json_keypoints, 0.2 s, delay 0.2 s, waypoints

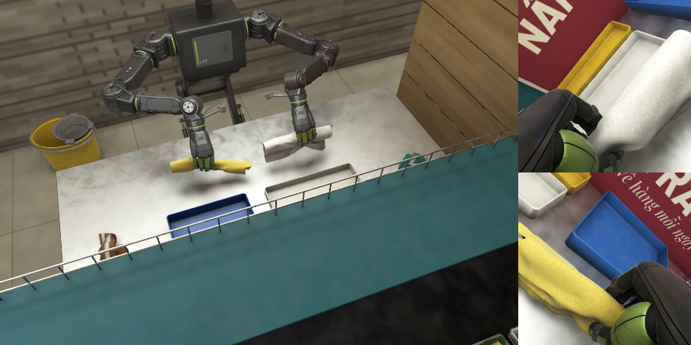R 564 -167 955, -1 -5 -100, 100 0 -1, 12, tips 16 34 124, 21 62 125, 4 61 125, -13 58 122, -27 59 110. L 587 186 968, 7 9 -99, -98 20 -5, 14, tips 16 -32 124, 21 -61 126, 4 -60 124, -13 -57 122, -28 -58 109. Base. Camera 1621 -318 2164, -61 20 -77, 34 94 -2
{"right": {"points": [564.7, -161.0, 1074.6, 547.8, -166.8, 954.8, 580.2, -166.7, 954.6], "thumb": [16.3, 34.3, 124.0], "index": [21.1, 62.3, 125.5], "middle": [4.2, 61.0, 124.7], "ring": [-12.7, 58.3, 122.0], "little": [-27.4, 58.8, 109.6]}, "left": {"points": [579.1, 174.7, 1087.5, 570.9, 189.5, 967.5, 604.1, 182.6, 969.1], "thumb": [16.1, -31.6, 123.9], "index": [20.9, -61.3, 125.7], "middle": [4.4, -59.9, 124.3], "ring": [-13.2, -56.8, 122.5], "little": [-28.0, -58.4, 109.5]}, "base": [0.0, 0.0, 0.000]}

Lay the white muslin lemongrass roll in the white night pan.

{"right": {"points": [564.3, -161.0, 1075.3, 552.9, -166.7, 955.6, 573.7, -166.8, 955.4], "thumb": [15.6, 43.8, 121.1], "index": [20.6, 56.7, 123.9], "middle": [4.2, 60.1, 124.8], "ring": [-12.1, 56.8, 121.9], "little": [-27.3, 59.1, 109.6]}, "left": {"points": [579.2, 174.7, 1087.8, 577.7, 188.0, 968.1, 597.4, 184.0, 969.1], "thumb": [16.0, -41.4, 121.1], "index": [20.6, -54.3, 123.7], "middle": [4.4, -60.0, 124.6], "ring": [-13.0, -55.5, 122.1], "little": [-27.6, -57.7, 109.3]}, "base": [8.6, 0.0, 0.001]}
